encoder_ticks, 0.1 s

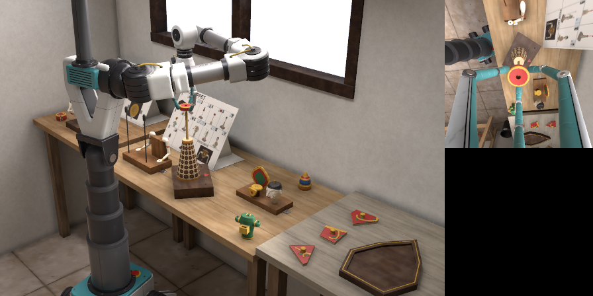R joints 104 55 -88 126 -77 96 -57, 347 -157 357, 0 0 -100, 63 -78 0, 46, tips 0 -30 199, 24 14 199, -26 15 199. Torso joints 399. Base. Camera -1298 -1363 1104, 77 48 -42, 53 -85 0
3230,2670,1050,3477,1176,3143,1396,46,0,-30,199,24,14,199,-26,15,199,399,0,0,2048

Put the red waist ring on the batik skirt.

3223,2672,1044,3480,1166,3136,1395,31,0,-20,197,11,6,195,-13,7,196,399,0,0,2048
